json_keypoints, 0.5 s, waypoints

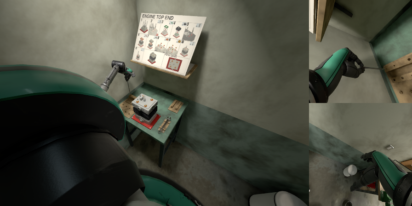R 378 -439 533, 0 0 -100, 100 0 0, 96, tips 15 -12 123, 21 106 124, 4 106 125, -13 107 122, -28 104 102. L 451 729 211, -6 35 -94, -95 -31 -5, 0, tips 15 -39 124, 16 -54 125, 7 -45 63, -10 -43 56, -22 -42 51. Base. Head 43 45. Camera 60 56 680, 52 48 -71, 68 -73 0
{"right": {"points": [378.1, -439.4, 652.9, 320.0, -439.4, 532.9, 436.0, -439.3, 532.9], "thumb": [15.0, -12.1, 123.1], "index": [21.1, 105.6, 124.2], "middle": [4.0, 106.3, 125.3], "ring": [-12.5, 106.7, 121.6], "little": [-28.1, 104.4, 102.2]}, "left": {"points": [459.0, 687.7, 323.2, 442.0, 726.1, 210.4, 460.9, 732.3, 211.4], "thumb": [15.3, -38.8, 123.7], "index": [16.4, -53.9, 125.0], "middle": [6.8, -44.7, 62.8], "ring": [-9.9, -43.3, 55.6], "little": [-22.2, -41.8, 51.0]}, "base": [0.0, 0.0, 0.000], "head": [0.751, 0.784]}

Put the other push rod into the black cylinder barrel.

{"right": {"points": [377.9, -439.6, 652.8, 320.0, -439.6, 532.8, 436.0, -439.5, 532.9], "thumb": [14.9, -12.0, 123.1]}, "left": {"points": [459.1, 687.6, 323.4, 441.8, 726.0, 210.6, 461.3, 732.3, 211.6], "thumb": [16.1, -49.3, 120.8], "index": [18.3, -44.5, 121.6], "middle": [6.7, -44.7, 62.6], "ring": [-10.1, -42.6, 55.8], "little": [-21.9, -41.8, 50.9]}, "base": [0.0, -0.1, 0.000]}
